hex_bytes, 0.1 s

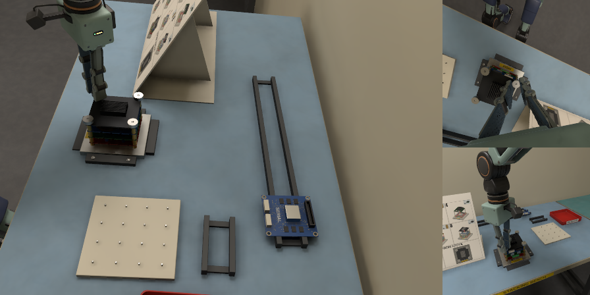R -205 577 683, 0 100 0, -62 0 78, 18. Base. Camera 675, 7 73 68, 100 -9 0

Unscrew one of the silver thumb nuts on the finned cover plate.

8008008007FD80672CEE4800800800
